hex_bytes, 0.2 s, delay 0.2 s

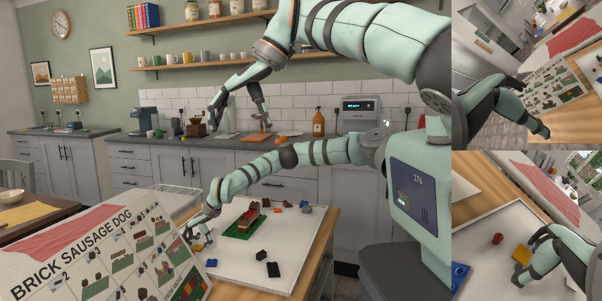R -118 517 927, 3 98 -18, -92 9 37, 29, tips 13 10 94, 14 65 91, 5 37 62. L 24 86 590, 0 100 0, 100 0 -3, 81, tips 13 10 103, 18 -89 104, 3 -90 105. Base. Camera 1385, -1 22 98, 100 6 0

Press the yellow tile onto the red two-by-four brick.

7FE804829800800800B647FF8157FB8017CD808800800800800800800800800800000800800800800800800800800800800800800
